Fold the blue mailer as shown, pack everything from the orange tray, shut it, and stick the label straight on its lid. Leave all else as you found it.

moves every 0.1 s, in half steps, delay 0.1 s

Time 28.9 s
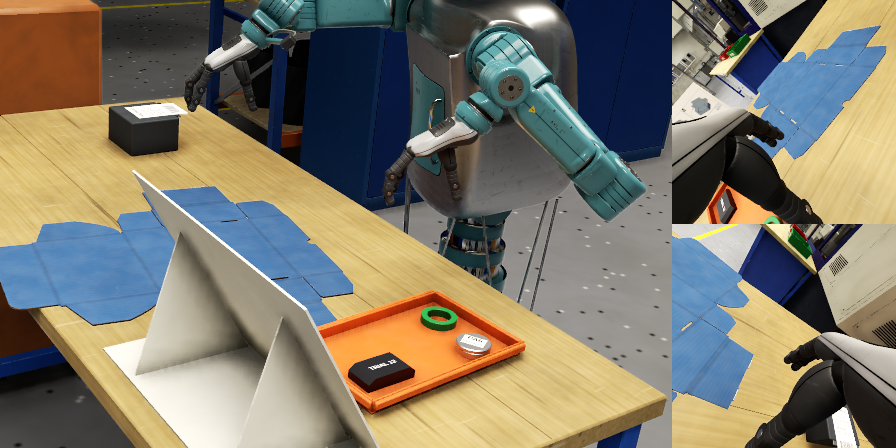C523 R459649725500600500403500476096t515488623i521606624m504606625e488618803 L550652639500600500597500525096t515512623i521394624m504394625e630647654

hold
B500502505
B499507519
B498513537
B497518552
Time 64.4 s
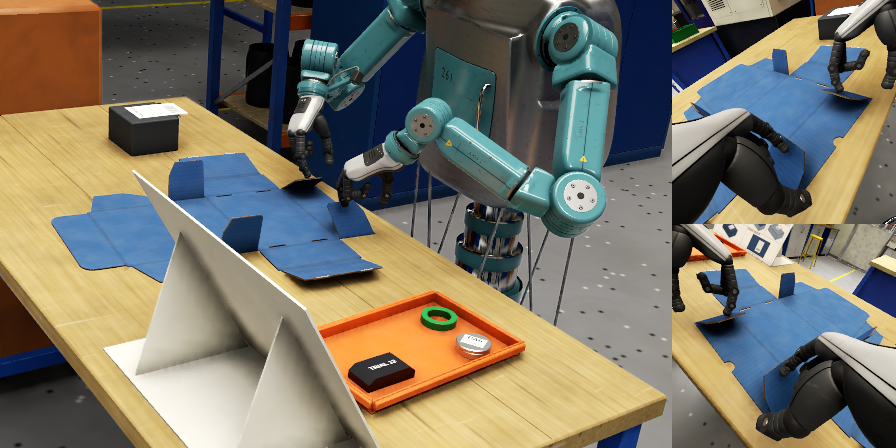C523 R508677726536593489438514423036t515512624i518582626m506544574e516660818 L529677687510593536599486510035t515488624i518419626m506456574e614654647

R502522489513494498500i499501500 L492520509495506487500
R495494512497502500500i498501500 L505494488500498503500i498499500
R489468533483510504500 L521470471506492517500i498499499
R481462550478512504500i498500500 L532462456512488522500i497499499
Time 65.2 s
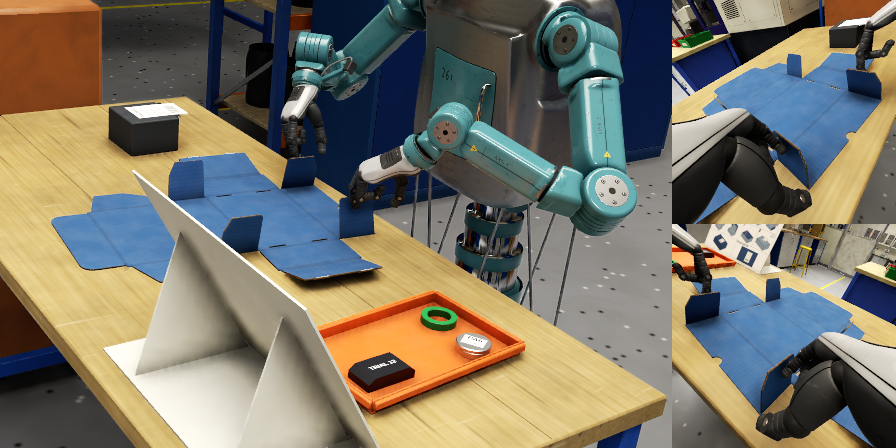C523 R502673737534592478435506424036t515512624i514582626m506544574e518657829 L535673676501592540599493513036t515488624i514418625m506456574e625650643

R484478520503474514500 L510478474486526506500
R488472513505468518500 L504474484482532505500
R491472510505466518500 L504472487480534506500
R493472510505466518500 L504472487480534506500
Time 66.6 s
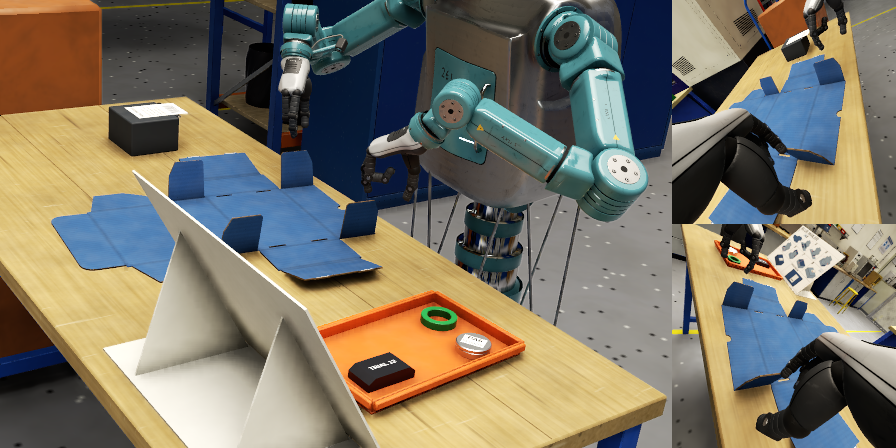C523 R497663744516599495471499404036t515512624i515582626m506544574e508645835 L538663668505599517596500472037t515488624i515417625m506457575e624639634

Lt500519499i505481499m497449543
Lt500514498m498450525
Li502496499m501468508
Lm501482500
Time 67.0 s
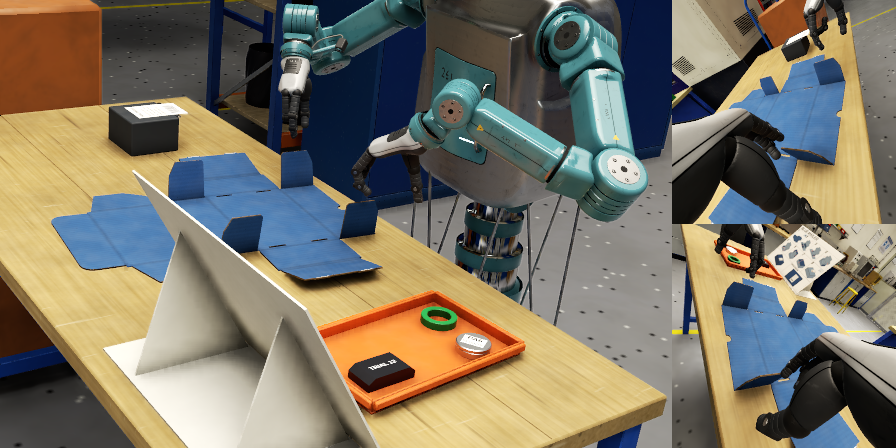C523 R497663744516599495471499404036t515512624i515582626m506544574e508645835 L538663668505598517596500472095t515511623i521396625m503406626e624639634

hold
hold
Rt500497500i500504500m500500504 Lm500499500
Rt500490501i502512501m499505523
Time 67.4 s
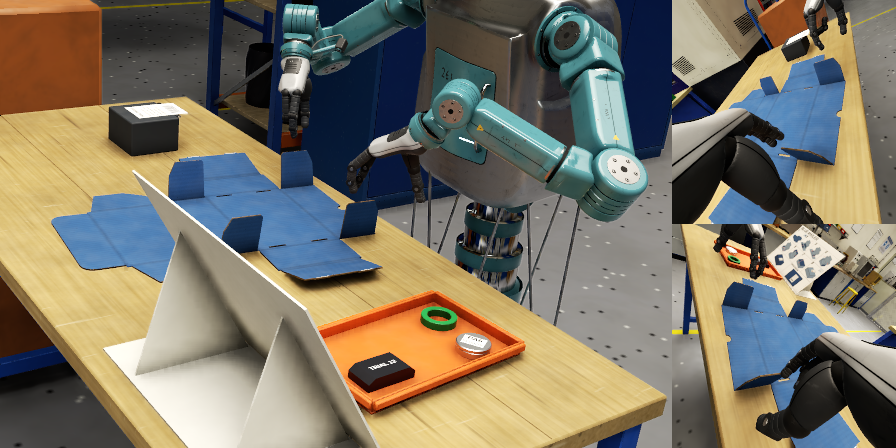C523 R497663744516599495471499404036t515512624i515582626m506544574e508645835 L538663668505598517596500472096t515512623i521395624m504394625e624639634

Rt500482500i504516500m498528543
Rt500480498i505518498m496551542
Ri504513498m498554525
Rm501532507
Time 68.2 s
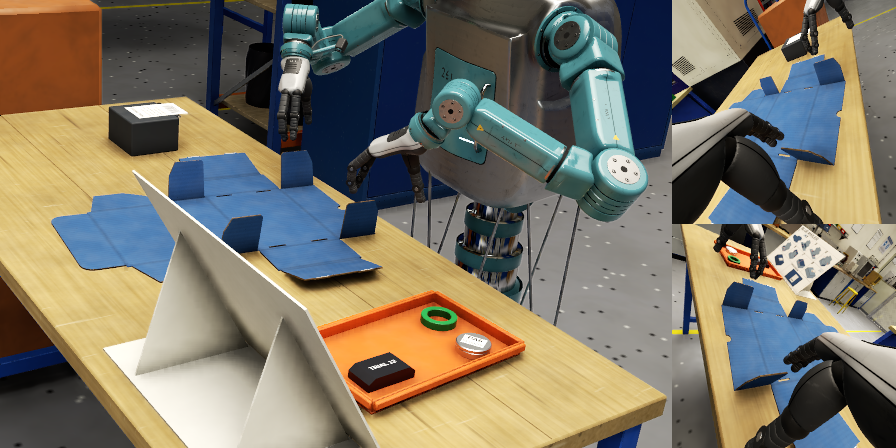C523 R497663744516599495472499404096t515489623i521604625m504605625e508645834 L538663668505599517596500472096t515512623i521395624m504394625e624639634

R501500493496486513500t500516501i500488501m500488500 L493500505491514510500t500488501i500511501m500512500
R501502487494476524500i500489500m500488500 L490500507484526520500t500487501i500512500m500512500
R499502483489466533500t500509499i500491499m500488500 L486500509478534526500i500511500m500512500
R499500480487462537500t500511500i500490500m500488500 L485502511476538529500i500511500m500512500
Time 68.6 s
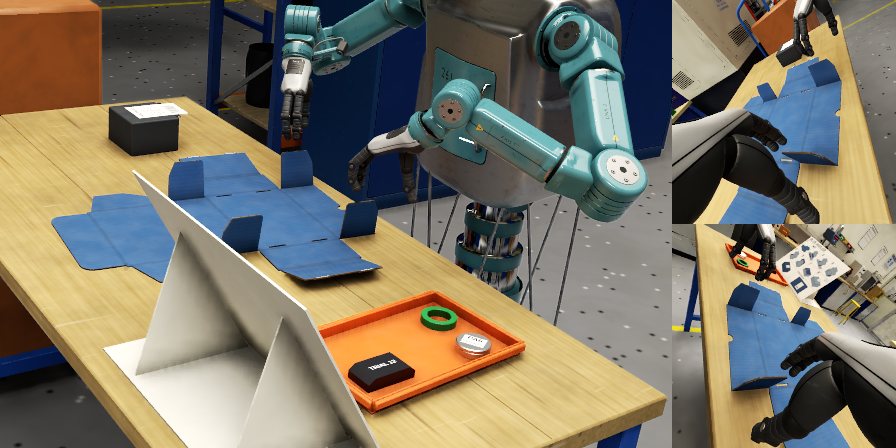C523 R496663742504600493485493401070t515505625i521591626m504590625e508645835 L537663668496600508591507459076t515498627i521409626m504407625e625640635

R499502483487462537500t500513500i500489500m500488500 L485502511477538531500t500497498i500511500m500512500
R498502482487462537500t500512500i500488500m500488500 L486502509477538531500t500492499i500511500m500512500
R499502483489460536500t500510500i500489500m500488500 L485502508476538532500t500490500i500511500m500512500
R499502483489460536500t500507500m500495500 L483504509476538532500t500489500i500511500m500511500
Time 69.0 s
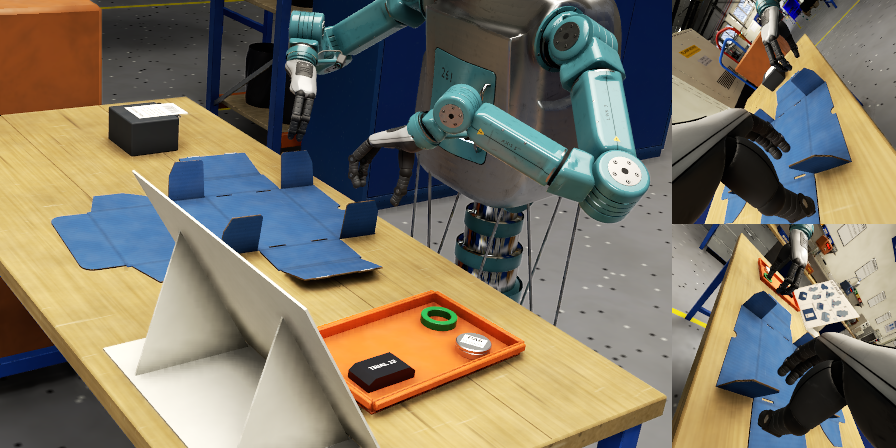C523 R495663739484597483512485402045t515518625i521579626m504577625e509645836 L533663670478597497576515437057t515493624i521421626m504421626e626640635

R496504483487462537500t500502500i500494500m500496500 L485504508476538529500t500489500i500506500m500505500
R498506485489464536500t500499500i500498500m500499500 L485506508476538529500t500489500i500503500m500503500
R498508485489466533500t500506499i500494499m500496499 L486508506477534528500t500499499i500503499m500502499
R499518486492474523500t500501500i500498500m500499500 L489520506484524520500t501491498i500509498m500506499
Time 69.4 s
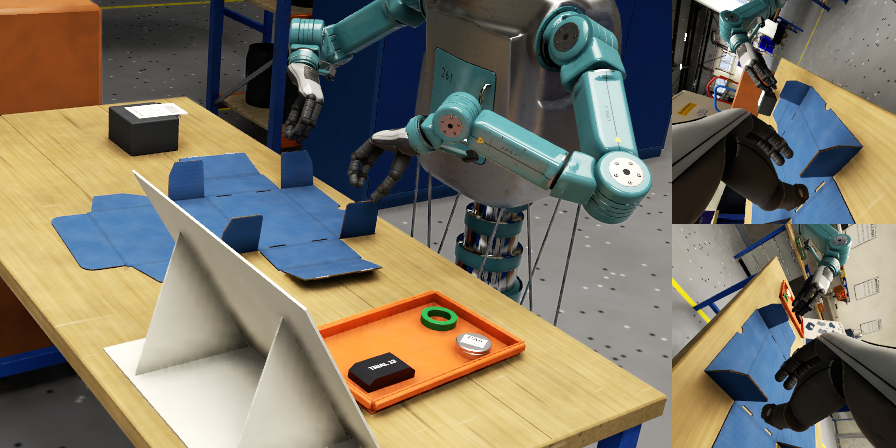C523 R494664734466589469542484411032t515523625i521570626m504570625e509644837 L529664671455589489552517416034t515480625i521431626m504430626e627641636

R501530490495484514500t500505499i500496499m500498499 L493530507491514510500t500497500i501500500m500501500
R502540491t500499500i500501500m500501500 L495540509496508504500t500493499i500503499m500501499
R504542493 L496542507t499502501i500496501m500498501
R503536494 L497536506t499501501
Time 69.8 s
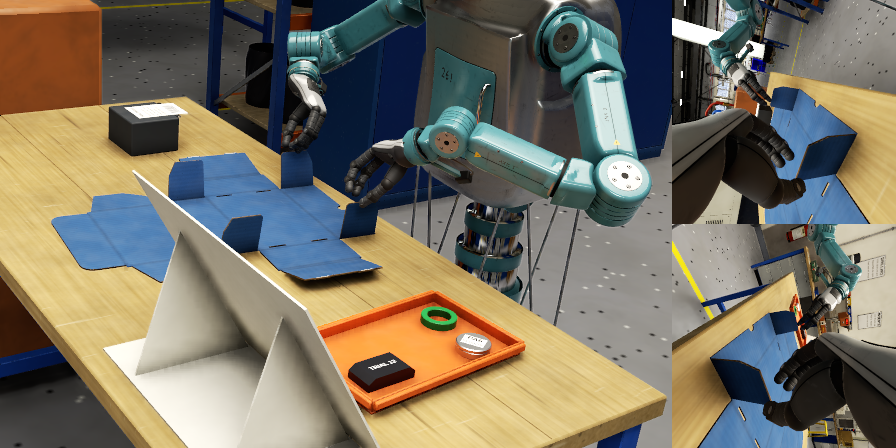C523 R494669732460583460555487418025t515527624i521567625m504568625e511645838 L527669673445583489539514409025t516474624i521435625m504433625e628643637

R503526497 L497526503
R500514500 L499514501
R500506500 Lt500499500i500499500
hold
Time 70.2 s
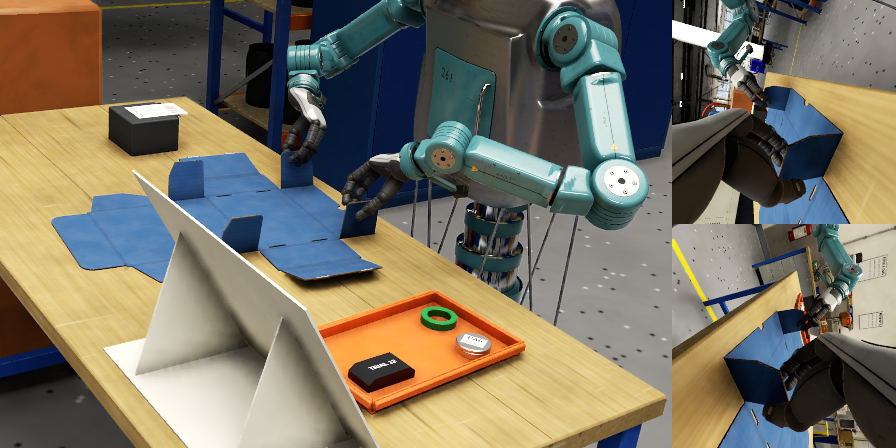C523 R495675731460583460555487418028t515525624i521568625m504569625e513648838 L526675673445583489539514409028t515475625i521432625m504432626e628645639

hold
hold
Rt500504500i500496500m500496500 Lt500494500i500505500m500506500
hold
Rt500504500i500496500m500496500 Lt500495500i500506500m500506499
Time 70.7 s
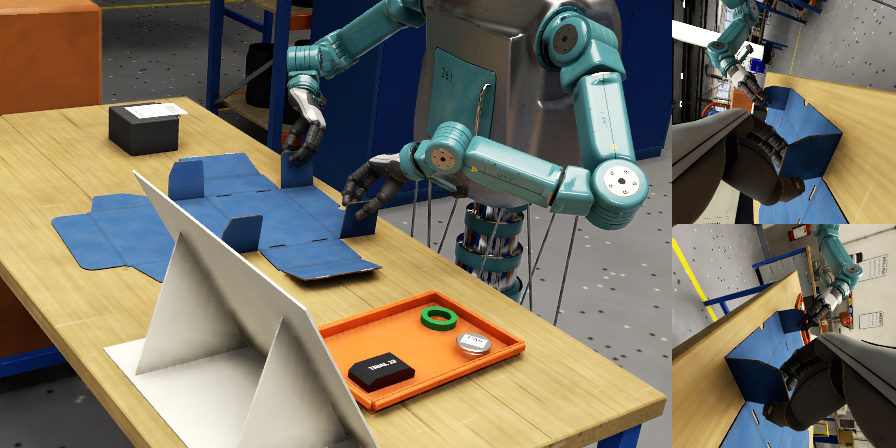C523 R494675731460583460555487418024t515527624i521566625m504567625e513648837 L526675673445583489539514409022t515472625i521434626m504435626e628645639

Rt500504500i500496500m500496500 Lt500495500i500506500m500506500
Ri500496500m500496500 Lt500495500i500506500m500506500
Rt500503500i500496500m500496500 Lt500495500i500506500m500505500
Rt500503500i500495500m500495500 Lt500495500i500506500m500506500
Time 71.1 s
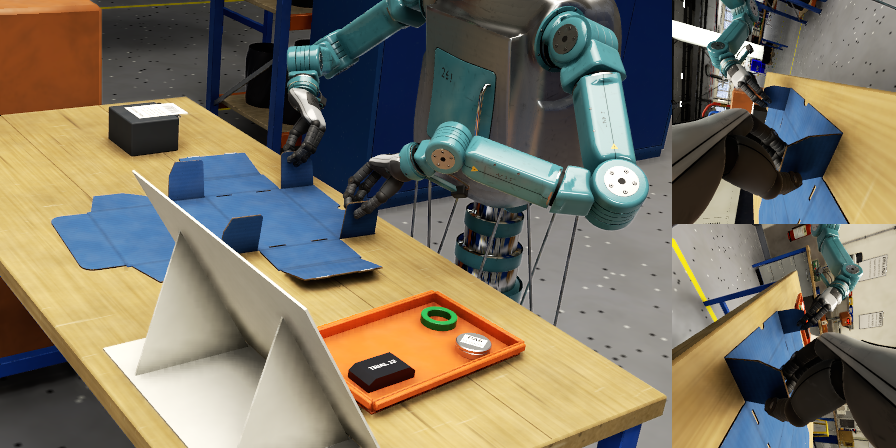C523 R494675731460583460555487418015t516532624i521561625m504562625e513648837 L526675673445583489539514409009t515466625i521441626m504443626e628645639

Rt500503500i500495500m500496500 Lt500495500i500506500m500506500
Rt499504500i500495500m500495500 Lt500495500i500506500
Rt499504500i500495500m500495500 Lt500496499i500504499m500502499
Rt500504500i500495500m500495500 Lt502483494i499511495m500505497
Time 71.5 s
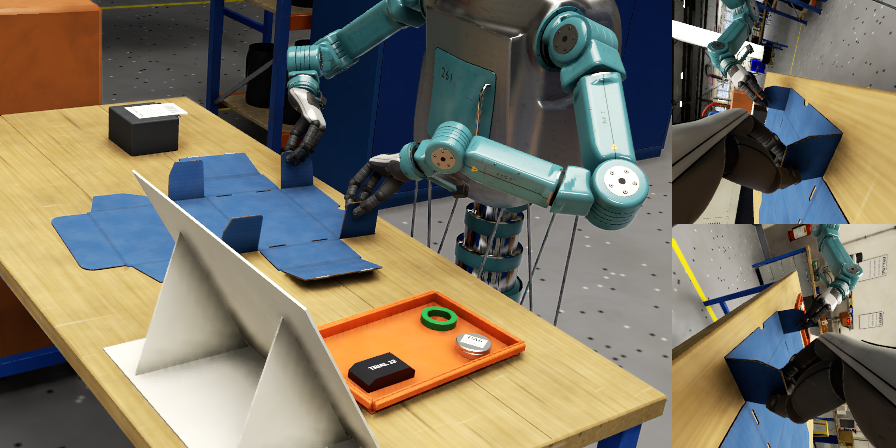C523 R495675731460583460555487418005t515536624i521555625m504556625e513648837 L526675673445583489539514409000t515462625i521447626m504448626e628645639

Rt500504500i500496500m500495500 Lt503472487i498518491m500509495
Rt500504499i500497499m500499500 Lt504469484i498521489m501510494
Rt502516494i499489495m500497497
Rt503527488i498482491m501493495 Lt503469484i497522489m501511494
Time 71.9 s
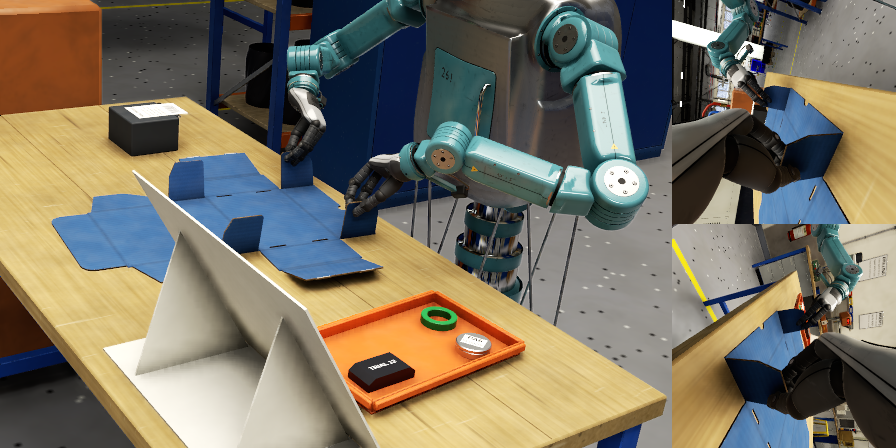C523 R495675731460583460555487418000t515538624i521553626m504552625e513648837 L526675673445583489539514409000t516460624i522448626m505449625e628645639

Rt504529485i498480489m501491495
Rt503529485i497479489m501491495
hold
Rt503528486
hold
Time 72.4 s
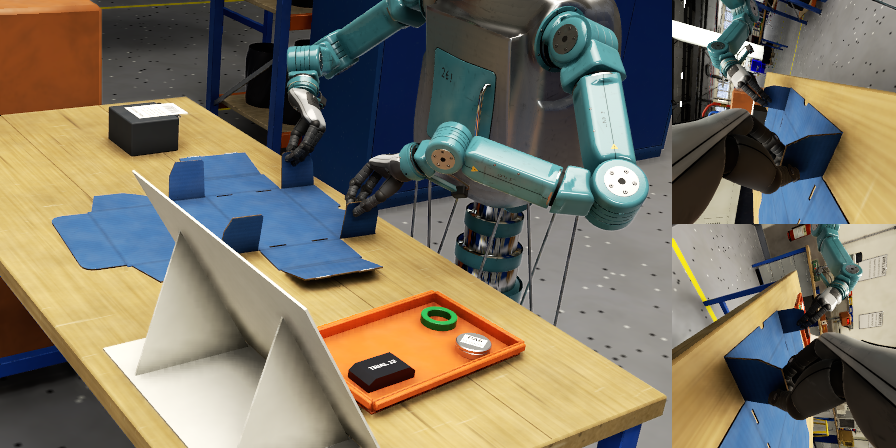C523 R494675731460583460555486418000t516540623i522552625m506552624e513648837 L526675673445583489539514409000t516460624i521448626m505449625e628645639

R500500500504500498500 L499500499501500496500
R497498497507500493500 L496498499504498490500
R493498493512502484500 L490496499508498480500
R488496489520502475500 L484496496510496471500
R485496486524504471500 L481496494511496464500
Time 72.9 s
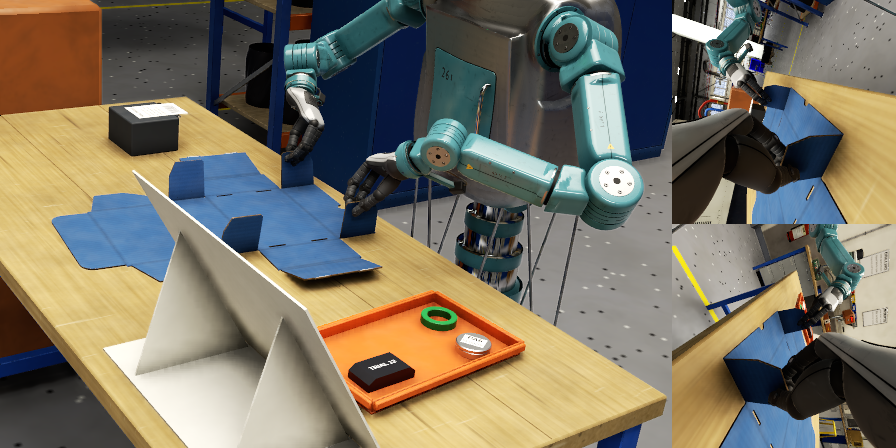C523 R494675730467588466553487416000t516540623i522552625m506552624e509647832 L525675673453588492541513410000t515460624i521448626m505449625e622645638

R484498485526504469500 L480498495511496461500
R482500487524504468500 L479500494512496460500
R481502485525502466500 L476502494512496460500
R478504483527502468500 L473504491512498460500
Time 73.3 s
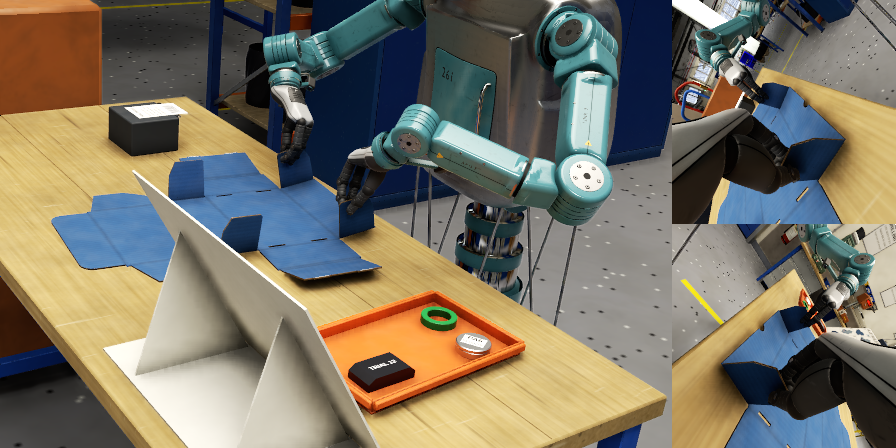C523 R492674728484597480549491414000t516540623i522552625m506552624e503646823 L522674673475597498546510412000t515460624i521448625m505449625e611644638

R477506481527502468500 L473506488514500461500
R475508483525500466500 L473508488515498463500
R475510485521500465500 L474512487517498461500
R474514487518502468500 L474514487516498465500
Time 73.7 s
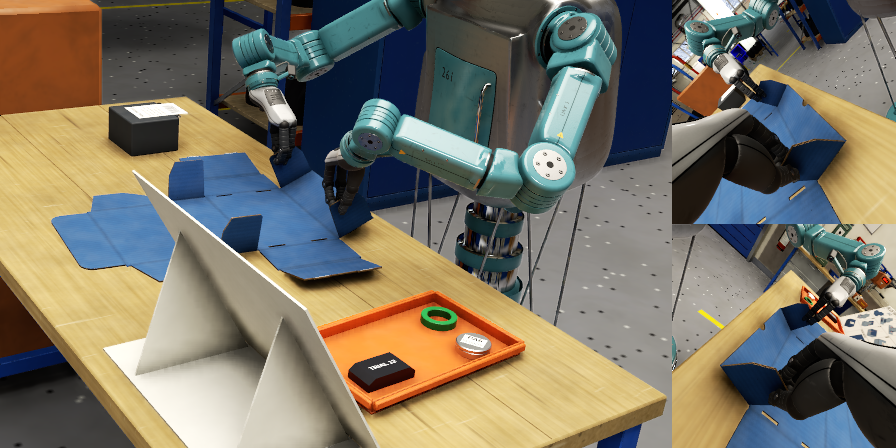C523 R488674725507600498547495412000t516540623i522552625m506552624e497643809 L518674671502600507549506413000t515460624i521448625m505448625e595641640

R473518486516502474500 L473518486513500471500
R473520486515500481500 L473522486509500478500
R475524485511500488500 L475524485505500486500
R477526487507500495500 L477528487500500492500
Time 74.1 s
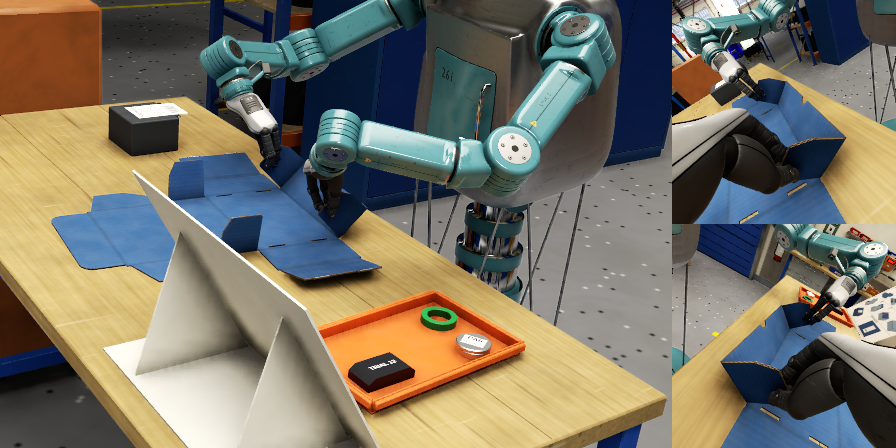C523 R483675723526596509546496411000t515540623i522552625m506552624e495639797 L513675669522596517550504414000t515460624i521448625m505448625e581636645

R478530488 L478532488
R478534491503500503500 L481536488496500499500
R480538492 L484540488496500499500
R484538494504500504500 L487540491496500499500
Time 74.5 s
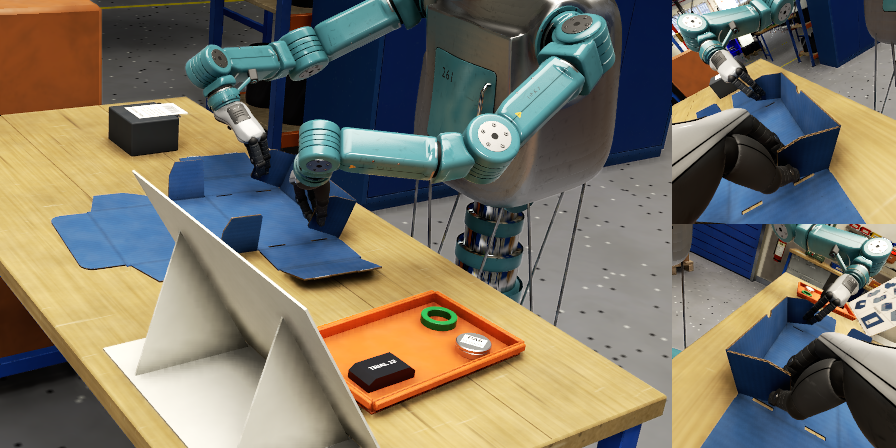C523 R479679720529595512546498411000t516540623i522551625m506553625e494637789 L509679666526595518550502414000t515460624i521448625m505448626e574634649

R488536495 L490536493
R493530499t505529486i497480490m499489495 L496530496496500502500
L500524497
hold
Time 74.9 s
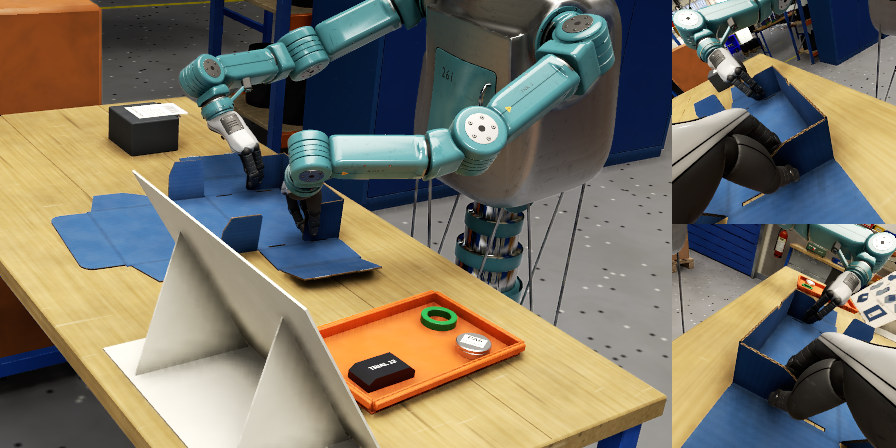C523 R477683719529595514546500411000t516540624i522551625m505552625e495636785 L506683665528595517550501414000t515460624i521449625m505448626e570632652

hold
L503514497
hold
L504514498
R503512506 L507514501 B502500500
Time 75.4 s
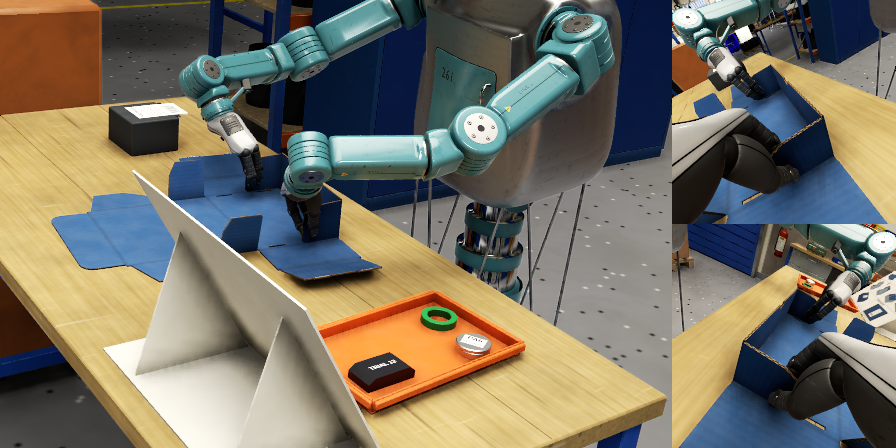C523 R477684719528595514546500411000t515539624i521551625m504552626e495636785 L506683665527595517550501414000t515460624i521449625m505448626e570632652

R507512507 L509514502 B504500499
R509514508 L510514504t505469484i498520490m500513493 B506501499
R510512509 L513514507 B507501499
R513512512 L516512506 B508501500
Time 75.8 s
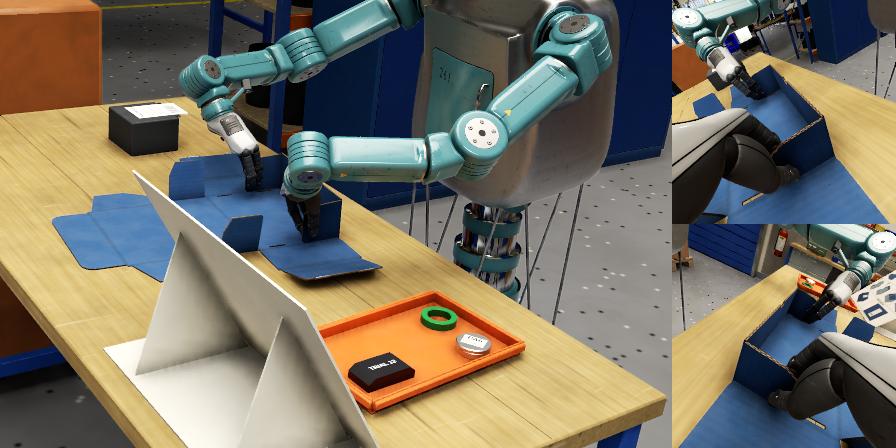C523 R477684719528595514546500411000t515539624i521551625m504552626e493638786 L506684665527595516550500414000t516460624i522449625m506448626e570634650

R515512514 L519512509 B509501500
R518512513 L523512510 B511501499
R519512515500498503500 L525512512t504468484i497519491m498513492 B512501498
R522512517 L526512513 B513502499
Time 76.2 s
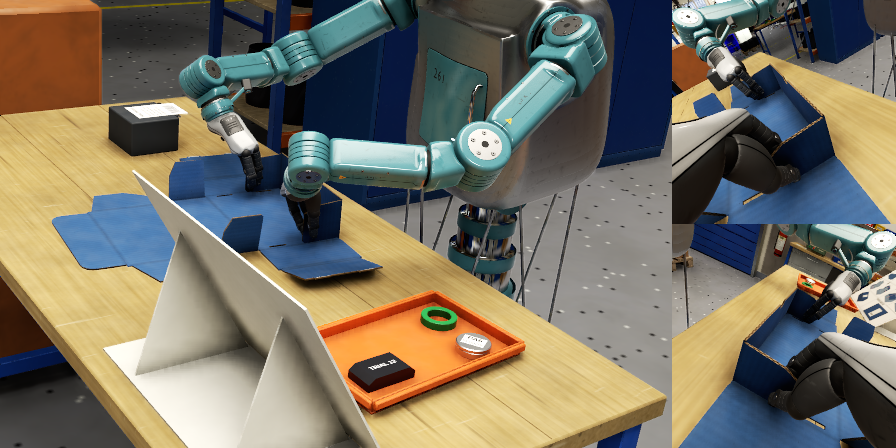C523 R477684719528595514546500411000t515539624i521551625m504552626e491639788 L506684665527595516550500414000t516460624i522449625m507448626e571637646

R524510519 L528512514 B514502499
R524512519 L529512516499498501500m496514492 B514502499
R525512520t505530485i498482491m500490493 L531512517 B515501498
R527510521 L531512517 B516502498
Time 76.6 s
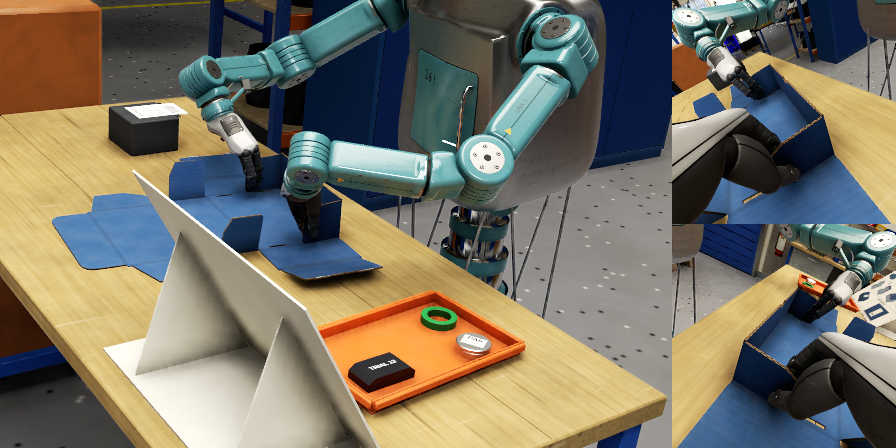C523 R477684719528595515546500411000t516539624i521551625m504552626e488642790 L506684665527595516551500414000t516460624i521449625m507449626e572640640

R528512520 L531512517 B516502499
R528510520 L531512517 B516502499
R528510520m503491495 L532512518 B517502498
R528512520499498501500 L531512520 B517502498
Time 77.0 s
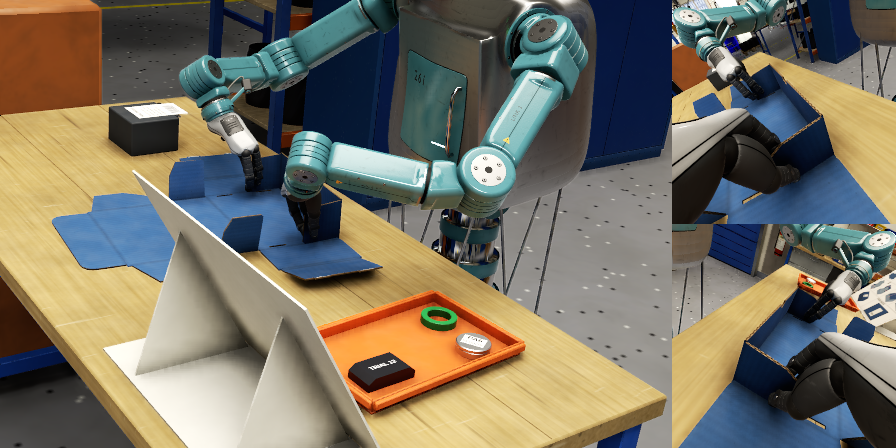C523 R477684719528595515546500411000t515539624i521551625m502551625e484645793 L506684665527595516550500414000t516460624i520449625m506449626e572643634

R528512520 L531512517 B516502499
R528510520 L529512515 B515502499
R527510518 L529512515499498501500 B515501499
R527510518 L529512515 B515501498
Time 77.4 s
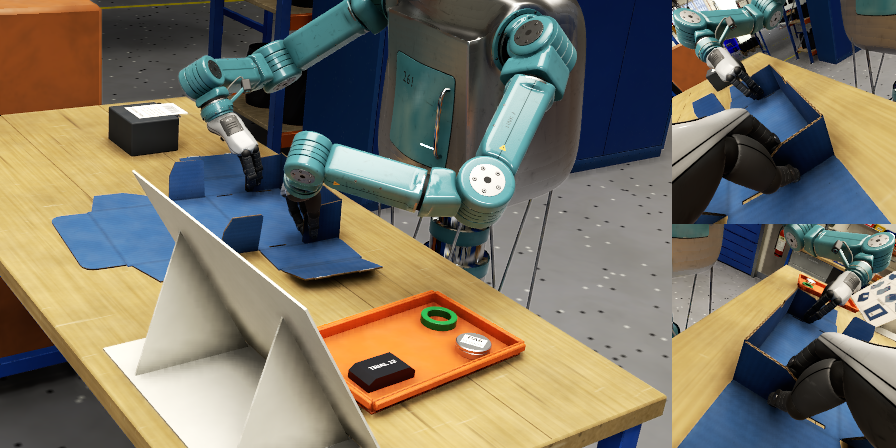C523 R477684719528595514546500411000t516539624i521551625m505552625e480647795 L506684665528595516550500413000t516460624i520449625m506449626e572645629

R524510518 L526512515 B514502498
R522510517 L524512516 B513502499
R521510516 L521512513e525502493 B511501499
R518510513 L520512510 B510501499
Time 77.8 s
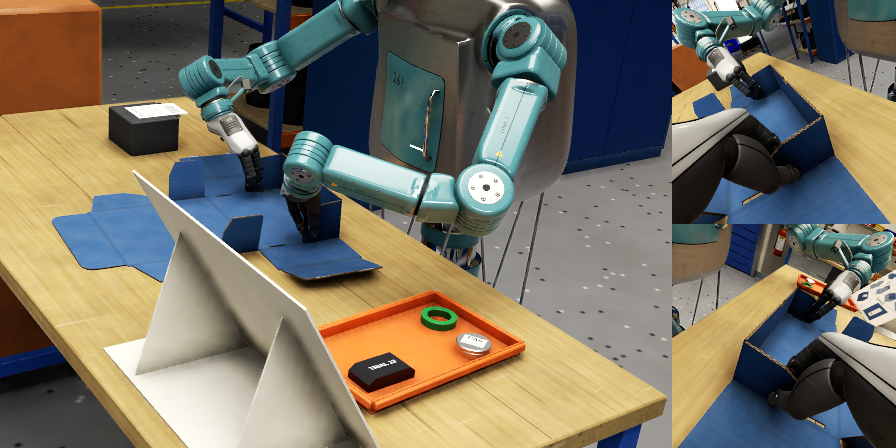C523 R477684719528595514546500411000t516539624i521551625m505552625e477648796 L506684665528595516550500413000t516461624i520449625m506449626e571647624

R515510513500498503500 L518512510 B509501499
R514512512 L516512509 B508501499
R512510511 L513512506 B507501500
R508510509 L509512505 B505501500
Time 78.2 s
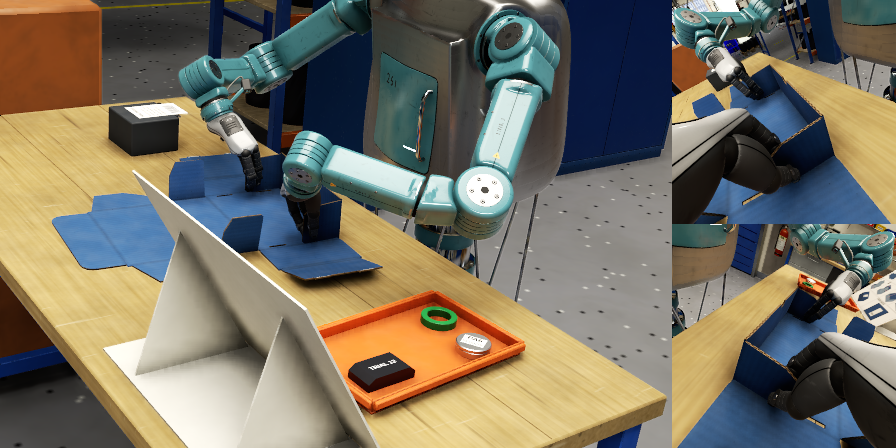C523 R477684719528595515546500411000t516539624i521551625m505552625e475648797 L506684665528595516550500413000t516460624i520449625m506449626e571647620

R505510507 L507512504 B503500500
R505510504 B502500500
L503512500
Rt503530485m500490494
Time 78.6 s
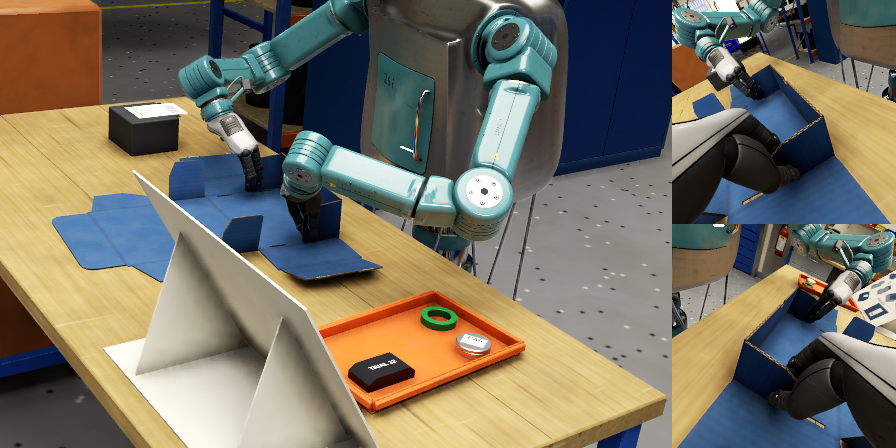C523 R477684719528595515546500411000t516539624i521551625m505552625e474648797 L506684665528595516550500413000t516461624i520449625m506449626e571647620

hold
hold
R498500499500500500500t502517493i499490496m501494497 L500506497499500502500
Rt500502500i500499500m501499500 L501512496497498503500
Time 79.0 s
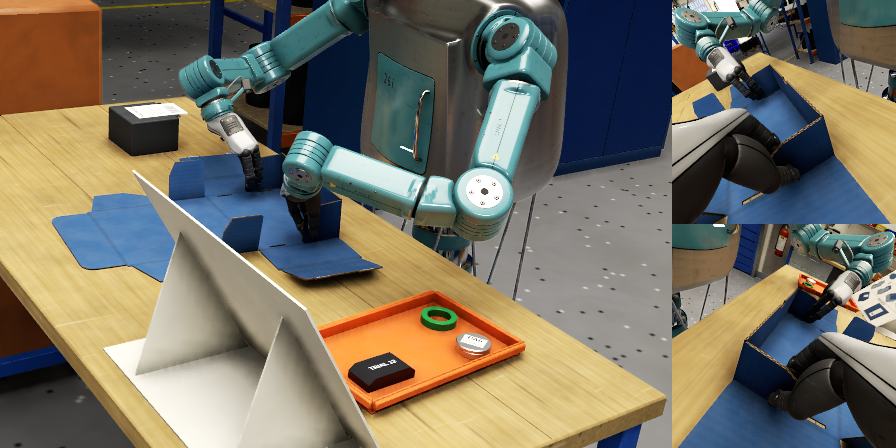C523 R477684719528595515546500411000t515539624i521551625m503551625e474648797 L506684665528595516550500413000t516461624i520449625m506449626e571647620

Rt500499500i500501500m500501500 L501514496
Rt500499500i500501500m500502500
Rt500499499i500502499m500502499
R500500500t501498499i500502499m501503499 Lt505468484i499518492m499514491
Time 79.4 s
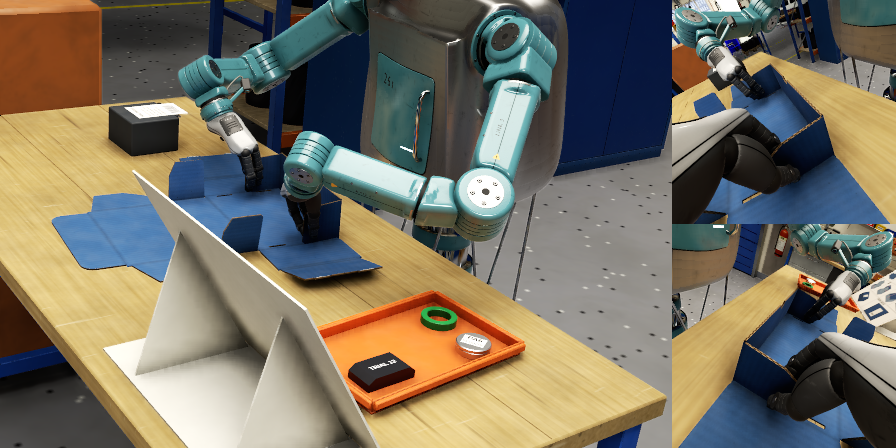C523 R477684719528595515546500411002t515536624i522553625m503553625e474648797 L506684665527595516551500414000t516460624i520449625m506449626e571647620

R496486499497504497500t500493500i500510500m500509500
R490466499497506495500t500488500i500516500m500514500
R483444498494510492500t500484500i500518501m500514500
R481430497489514488500t500483500i499518500m500515500 Li499518491m500513492
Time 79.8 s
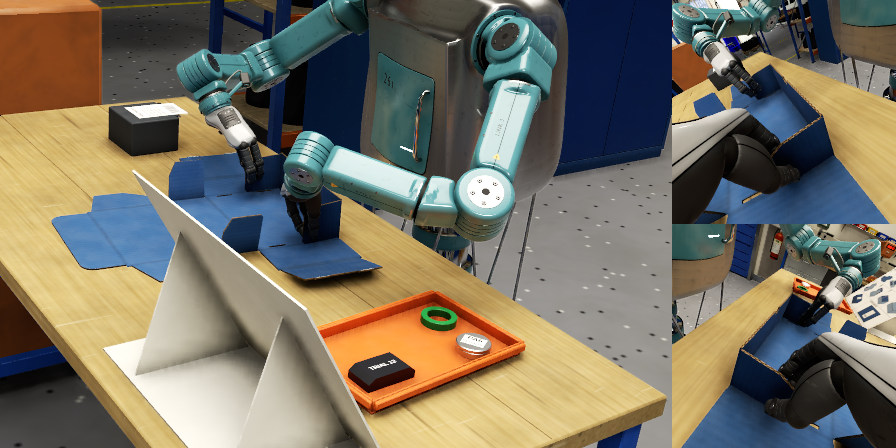C523 R475679719531594512543498410022t515527624i522565625m504565625e474648798 L506684665527595517551500414000t516460624i520449625m505449626e571647620

R483432501485522481500t500482501i499517501m500517501
R488446505483530474500t500484500i500516500m500518500 Lm499515490
R495466512477538466500t500491500i500510500 Li498516492m497517488
R501480517471544461500 Lm498516489
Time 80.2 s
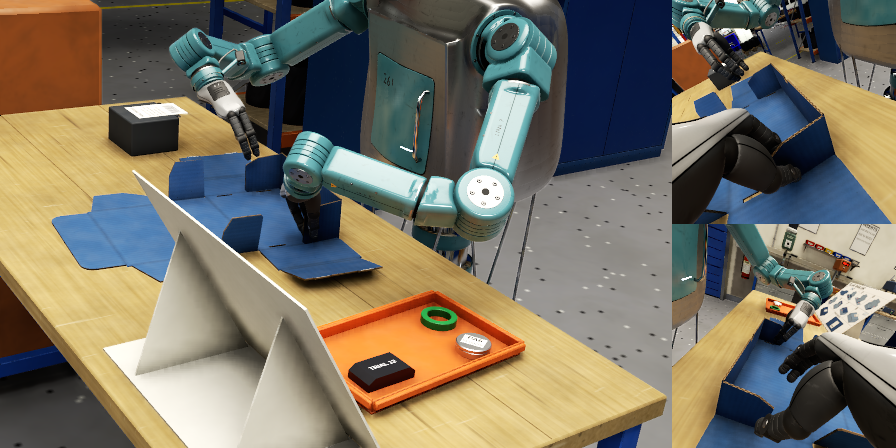C523 R473665719548587491521479405067t515506624i521588625m504587625e476647805 L506684665527595517551500414000t516461624i521449625m505449626e571647620

R503490518468548458500t500499500 Li498517492m500513492
R504494514469548457500 Li500519491m501510494
R505496510469548457500
R505496507468548458500 Li497516493
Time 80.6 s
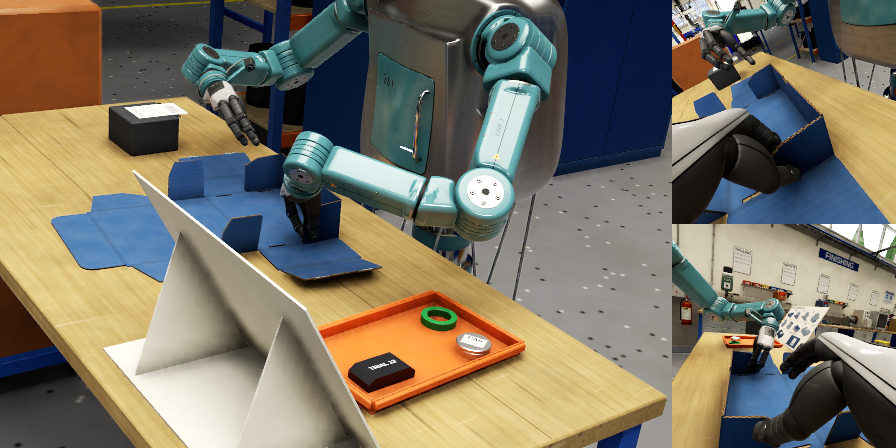C523 R474662721562564454478457412070t515504624i521589625m504589625e492652819 L506684665527595516551500414000t516461624i522449625m503449625e571647620

R503500503468550458500
R501502498470548458500
R501504496470548458500 Lt503468484i495514494m502509495
R501506493472544462500
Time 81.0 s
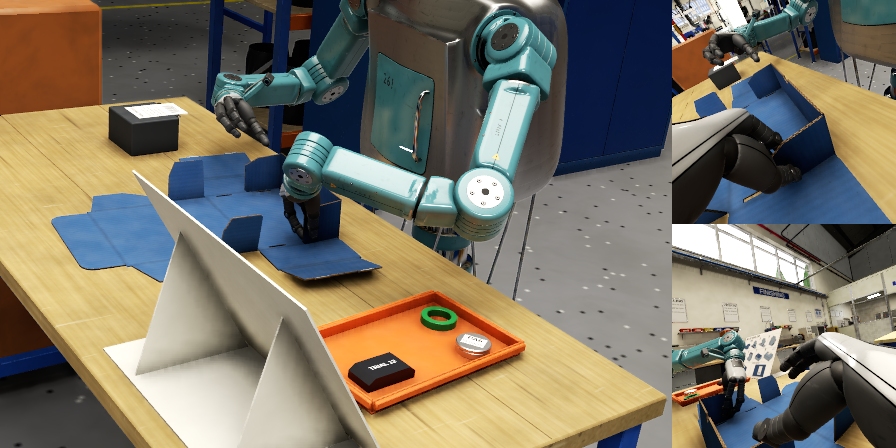C523 R474661720556536425442453434070t515504624i521589625m504589625e507659822 L506684665527595516551500414000t517461624i525449626m502449625e571647620

R501514493478534470500 Li495515493
R500520494485522481500 Li497517491m503510494
R500526497492512491500 Li499519491
R500528497
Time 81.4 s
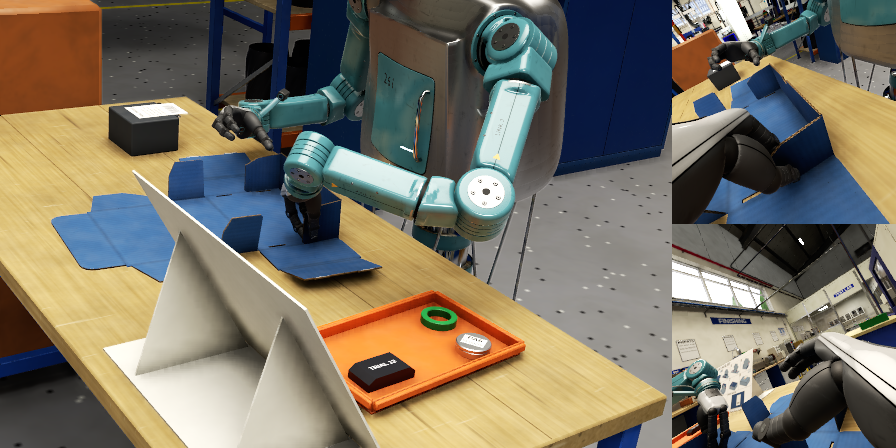C523 R474663718542515411421458456070t515504624i521589625m504589625e526665818 L506684665527595516551500414000t516460624i521449625m504449626e571647620

R502526494 L503512500t503468484i498517492m500513492
R504522493
R505516491 Li499518491m499514491
R506512490t495497499 Li500519491m497515491
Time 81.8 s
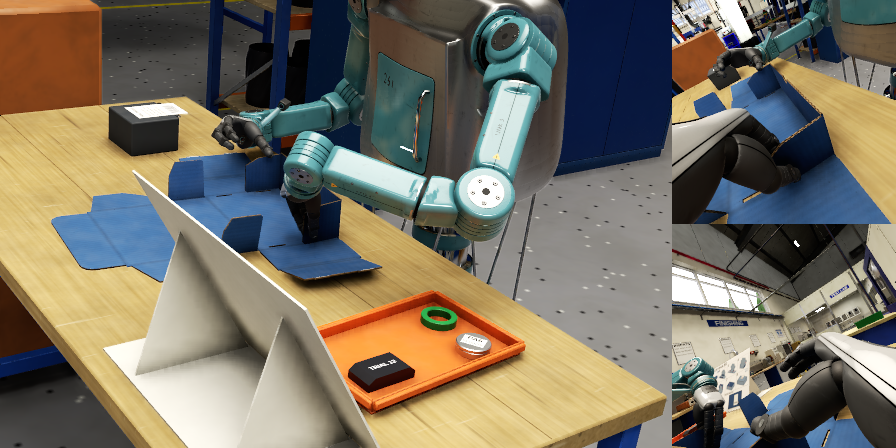C523 R474667718542514410420458457066t521508625i521589625m504589625e528667814 L506684665527595516551500414000t516461624i519449625m507449625e571647620

R506508490t493495499
R504508493t491493499 Li499518491m500512493
Rt489492499
Rt488492499 Li498517492m499514492
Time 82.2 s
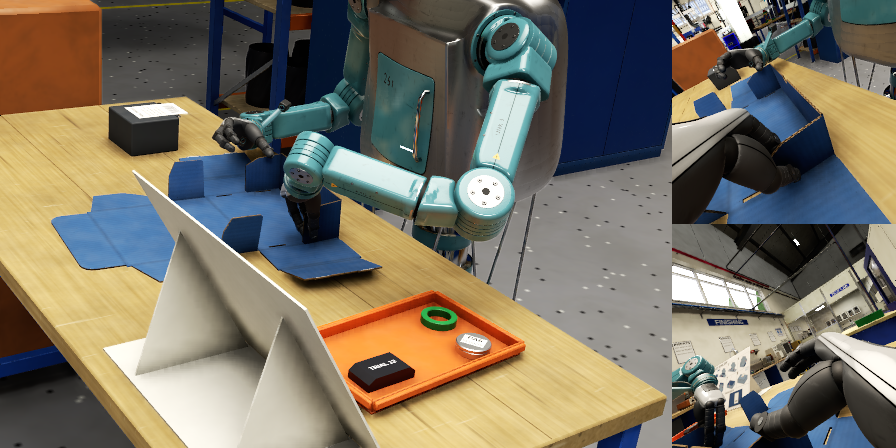C523 R475667717542514410420459456066t521509624i521589625m504589625e528667814 L506684665527595516551500414000t517461624i522449625m508449625e571647620

Rt487491499 Lt502468484i497516493m497515491
Rt486491498 Lt500483494i498508497m498508496
Rt485490498 Lt500501500i499501500m503501500
Rt484490498 Li498499500m503499500
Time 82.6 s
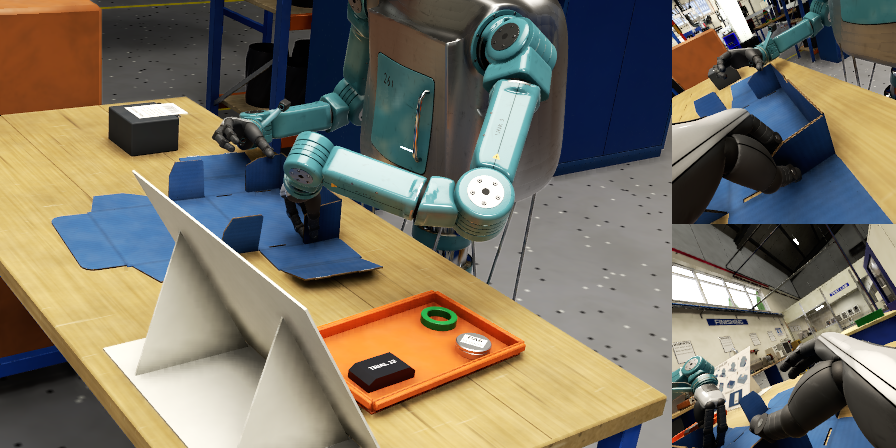C523 R475667717542514410420459456066t520508624i521589625m504589625e528667814 L506684665527595516551500414000t517461625i523449626m505449625e571647620

Rt483489498 Lt500501500i499499500m502498500
Rt483489497 Lt500501500i500497500m501498500
Rt482490497 Lt500502500i500496500m501497500
Rt482490496 Lt499508499i500488499m500490500
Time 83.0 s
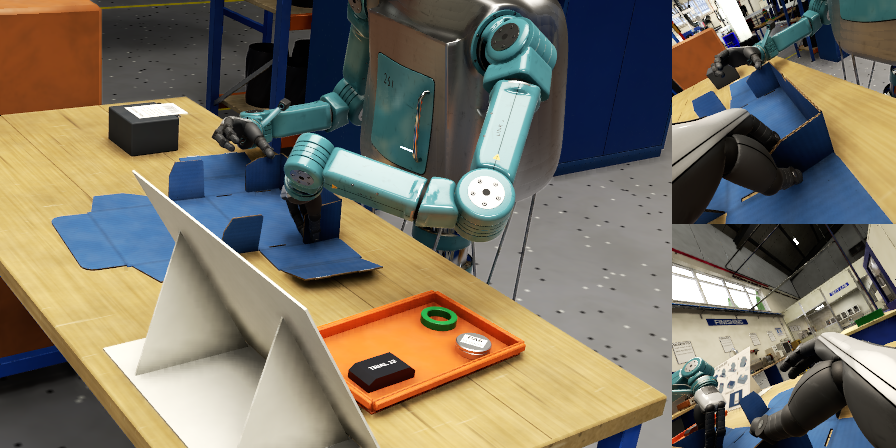C523 R475667717542514410420459456068t519506625i521589625m504589625e528667815 L506685665527595516551500414002t517464625i523446626m508447625e571647620

Rt481489496 Lt498512500i499484500m498485501
Rt481489496 Lt498509500i499489500m498489500
Rt481488496 Lm498494500
Lm498498500
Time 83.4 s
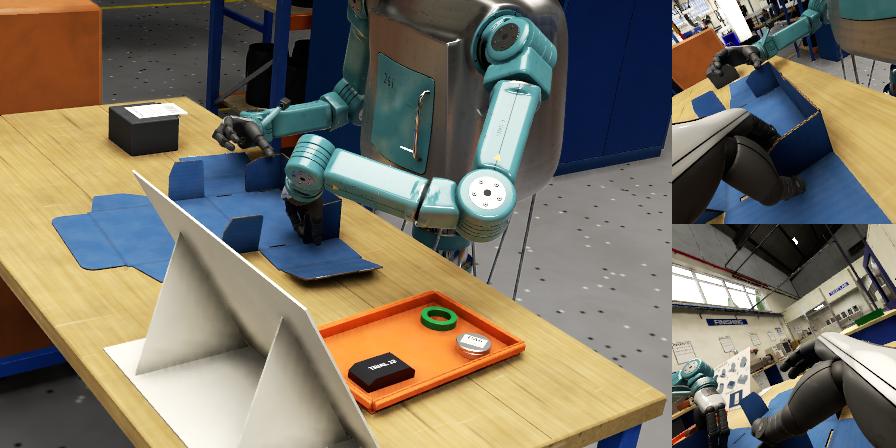C523 R475667716542514410420460456068t517506625i521589625m504589625e528667815 L506685665526595516551500414027t515474625i522432626m507433626e572647620

Rt480488495 Lm498499500
hold
Rt480489495
hold
Rt480490495
L500500497
Rt481491494 L501498496
